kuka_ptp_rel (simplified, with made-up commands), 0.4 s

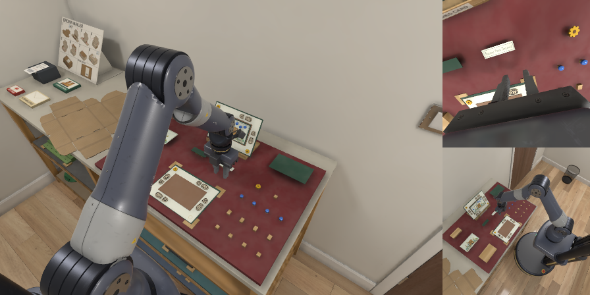R joints -9 53 82 1 46 8, 546 77 65, 0 1 -100, 0 -100 -1, 31. Torso joints 545. Base. Camera 61 -285 764, 58 43 -69, 59 -81 -1

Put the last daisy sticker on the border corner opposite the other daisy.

PTP_REL {A1 10.91, A2 3.27, A3 -7.33, A4 -0.20, A5 3.86, A6 -10.78}
